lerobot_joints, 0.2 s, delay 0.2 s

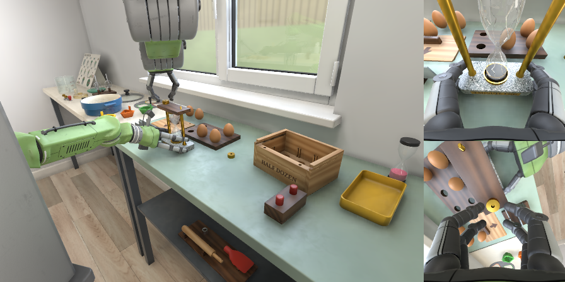R joints -29 41 14 54 126 140 33, 580 82 181, 0 0 -100, -53 85 -1, 33, tips 19 -24 147, 18 25 146, -18 24 147, -18 -24 147. L joints -9 -14 4 90 60 -30 38, 533 40 30, 77 -47 -42, -52 -85 0, 103, tips 18 64 149, 18 -55 151, -18 -72 146, -18 79 143. Torso joints 823. Base. Camera -190 -322 390, 87 25 -43, 26 -96 -4
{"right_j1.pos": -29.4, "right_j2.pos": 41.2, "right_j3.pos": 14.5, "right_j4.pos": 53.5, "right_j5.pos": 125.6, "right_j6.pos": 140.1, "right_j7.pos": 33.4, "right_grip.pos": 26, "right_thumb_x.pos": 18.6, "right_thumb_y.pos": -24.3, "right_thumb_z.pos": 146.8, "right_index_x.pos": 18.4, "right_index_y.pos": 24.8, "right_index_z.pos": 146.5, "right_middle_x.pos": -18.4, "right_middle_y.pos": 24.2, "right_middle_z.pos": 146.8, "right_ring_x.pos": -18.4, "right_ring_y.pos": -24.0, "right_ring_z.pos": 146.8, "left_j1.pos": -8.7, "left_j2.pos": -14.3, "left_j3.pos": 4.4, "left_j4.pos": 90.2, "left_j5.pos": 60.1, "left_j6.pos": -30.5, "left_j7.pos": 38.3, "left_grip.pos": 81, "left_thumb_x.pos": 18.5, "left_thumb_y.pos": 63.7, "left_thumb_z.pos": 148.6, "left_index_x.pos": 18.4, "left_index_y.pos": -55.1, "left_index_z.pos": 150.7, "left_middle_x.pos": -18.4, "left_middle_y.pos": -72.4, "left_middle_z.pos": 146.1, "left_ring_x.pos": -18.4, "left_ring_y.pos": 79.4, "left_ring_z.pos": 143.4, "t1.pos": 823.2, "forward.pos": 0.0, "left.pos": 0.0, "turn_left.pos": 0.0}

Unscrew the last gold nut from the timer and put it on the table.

{"right_j1.pos": -29.0, "right_j2.pos": 41.8, "right_j3.pos": 12.7, "right_j4.pos": 54.4, "right_j5.pos": 125.8, "right_j6.pos": 139.7, "right_j7.pos": 44.2, "right_grip.pos": 26, "right_thumb_x.pos": 18.6, "right_thumb_y.pos": -25.0, "right_thumb_z.pos": 146.8, "right_index_x.pos": 18.4, "right_index_y.pos": 25.3, "right_index_z.pos": 146.3, "right_middle_x.pos": -18.4, "right_middle_y.pos": 25.0, "right_middle_z.pos": 147.0, "right_ring_x.pos": -18.4, "right_ring_y.pos": -24.3, "right_ring_z.pos": 146.9, "left_j1.pos": -8.7, "left_j2.pos": -14.3, "left_j3.pos": 4.3, "left_j4.pos": 90.2, "left_j5.pos": 60.4, "left_j6.pos": -30.6, "left_j7.pos": 38.1, "left_grip.pos": 69, "left_thumb_x.pos": 18.5, "left_thumb_y.pos": 61.0, "left_thumb_z.pos": 148.8, "left_index_x.pos": 18.4, "left_index_y.pos": -40.9, "left_index_z.pos": 151.7, "left_middle_x.pos": -18.4, "left_middle_y.pos": -49.3, "left_middle_z.pos": 151.2, "left_ring_x.pos": -18.4, "left_ring_y.pos": 50.3, "left_ring_z.pos": 151.4, "t1.pos": 823.3, "forward.pos": 0.0, "left.pos": 0.1, "turn_left.pos": 0.0}
